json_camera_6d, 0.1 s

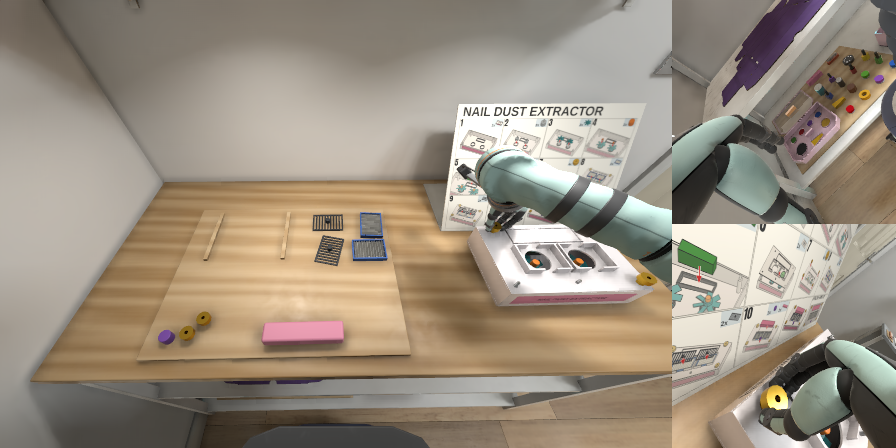R 360 5 567, -2 66 75, 96 -20 19, 17, tips 13 24 104, 20 54 106, 6 53 105. L -331 633 564, 0 66 75, 0 75 -66, 81, tips 13 10 103, 18 -89 104, 3 -89 105. Base. Head 0 38. Camera 1310, 0 -66 -75
{"right": {"position": [0.360, 0.005, 0.567], "rotation": [-0.274, -0.728, 0.629, 0.962, -0.196, 0.193], "gripper": 0.017, "thumb": [0.013, 0.024, 0.104], "index": [0.020, 0.054, 0.106], "middle": [0.006, 0.053, 0.105]}, "left": {"position": [-0.331, 0.633, 0.564], "rotation": [1.000, 0.002, 0.001, -0.001, 0.749, -0.662], "gripper": 0.081, "thumb": [0.013, 0.010, 0.103], "index": [0.018, -0.089, 0.104], "middle": [0.003, -0.089, 0.105]}, "base": [0.000, 0.000, 0.000], "head": [0.000, 0.662]}

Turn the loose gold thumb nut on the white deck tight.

{"right": {"position": [0.359, 0.005, 0.568], "rotation": [-0.296, -0.723, 0.625, 0.955, -0.211, 0.208], "gripper": 0.018, "thumb": [0.013, 0.023, 0.104], "index": [0.020, 0.055, 0.106], "middle": [0.006, 0.054, 0.105]}, "left": {"position": [-0.332, 0.633, 0.564], "rotation": [1.000, 0.002, 0.001, -0.001, 0.750, -0.662], "gripper": 0.081, "thumb": [0.013, 0.010, 0.103], "index": [0.018, -0.089, 0.104], "middle": [0.003, -0.089, 0.105]}, "base": [0.000, 0.000, 0.000], "head": [0.000, 0.662]}
